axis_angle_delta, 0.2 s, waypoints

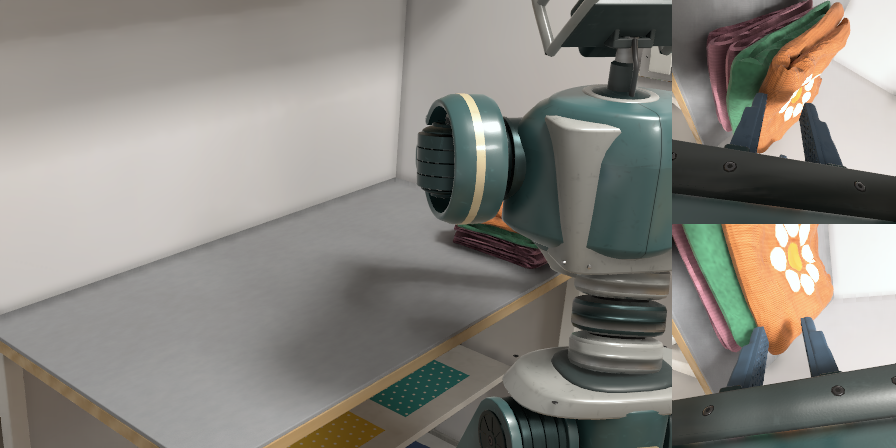R 540 -214 900, 62 62 -49, 38 31 87, 34. L 464 -117 898, 86 20 -47, 39 32 86, 34. Base. Camera -1133 614 1545, 91 -17 -37, -17 -98 4

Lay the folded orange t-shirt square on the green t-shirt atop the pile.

right position: -1.1 -0.9 0.5; rotation: -0.39 -0.09 0.92 0.1
left position: -1.1 -0.8 0.5; rotation: -0.23 0.17 0.96 0.1
base: 0.0 0.0 0.0
